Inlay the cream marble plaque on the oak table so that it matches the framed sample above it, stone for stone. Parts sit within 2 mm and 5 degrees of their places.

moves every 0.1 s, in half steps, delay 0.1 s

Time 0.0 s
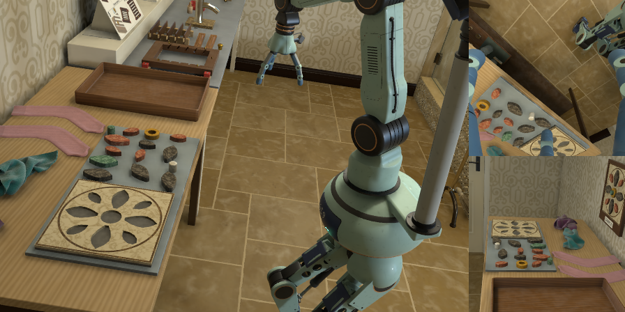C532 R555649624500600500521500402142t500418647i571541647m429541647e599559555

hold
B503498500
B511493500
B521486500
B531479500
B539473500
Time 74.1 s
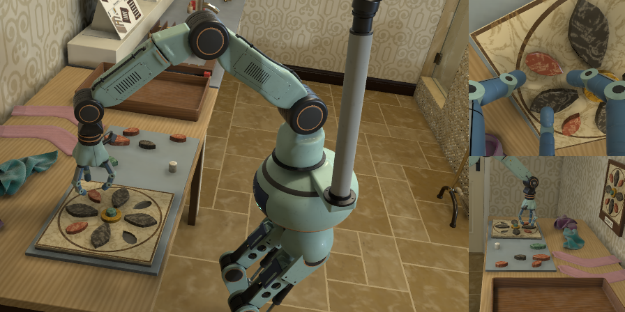C532 R425706529499600503553503415053t500465646i530517646m471517646e494595545

R508500606500502498500
R509500604
R511500604500502500500
R511498603500504500500
R509500602
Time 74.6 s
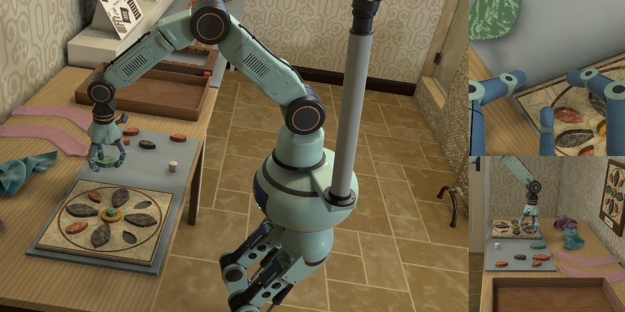C532 R427706558500600502551502414053t500465646i530517646m471517646e496590559

R509500602
R511500604500502500500
R509500602
R508500606500502500500
R509500604
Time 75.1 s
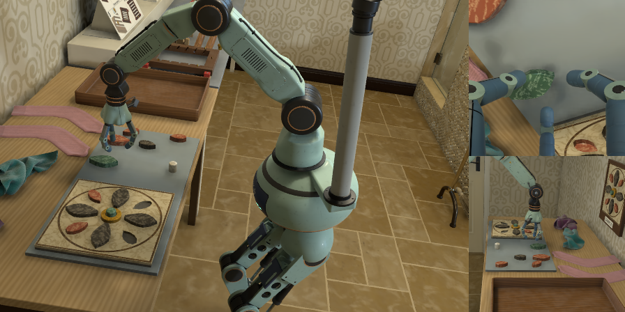C532 R430706589500600501549501413053t500465646i530517646m471517646e497589575

R511500604500502500500
R509500602500504500500
R509500602
R509502600
R508506586500502500500
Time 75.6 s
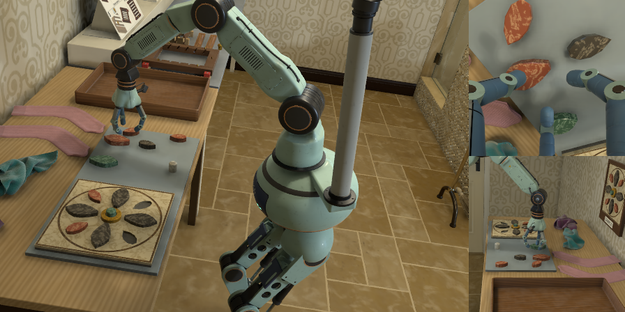C532 R433706618500600500547500412053t500465646i530517646m471517646e497593589

R508512569
R503514544
R501514523
R500510508
hold
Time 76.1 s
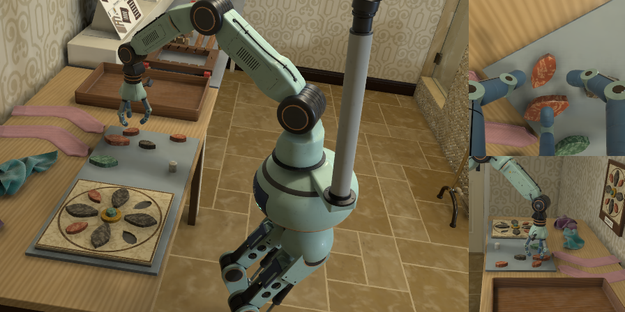C532 R434709631500600500547500412053t500465646i530517646m471517646e496597595

R500500500
hold
R500502500
R500514498
R500528498500502500500
R500536498
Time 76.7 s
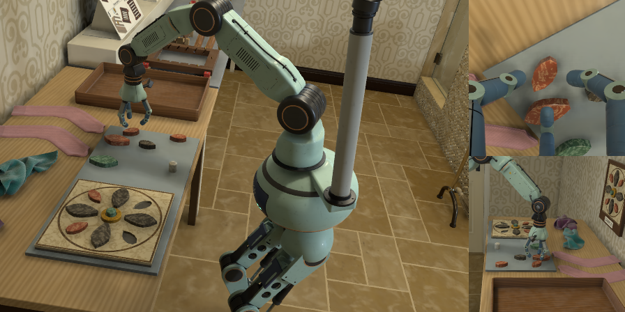C532 R434711631500600500547500411053t500465646i530517646m471517646e495599596

R500536500
R500532500
R500522500
R500512500
hold
